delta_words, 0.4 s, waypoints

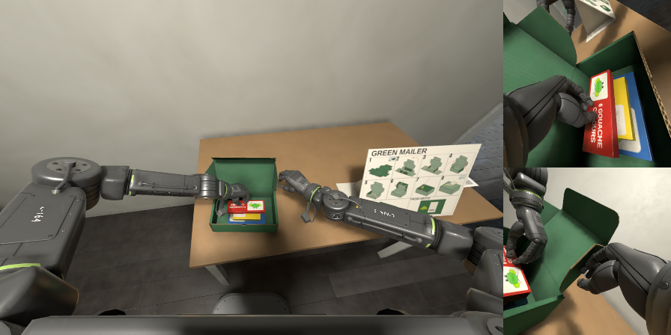R 109 510 367, -40 78 47, -50 -62 60, 9, tips 13 29 105, 18 51 106, 3 50 106, -10 51 102, -23 52 92. L -38 600 340, 7 100 4, -87 8 -49, 8, tips 13 -29 104, 18 -50 106, 3 -50 105, -11 -50 102, -23 -52 92. Base. Head 0 49. Camera 663, 0 75 66, 100 0 0

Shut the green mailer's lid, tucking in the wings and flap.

R right 17 up 11 away 24 tipnear 1 ccw 12 tipright 2t500500500i500499500m500500500 L left 1 down 10 tipaway 0 open 8t500508503m500500500r500499499l500499500 B500500500
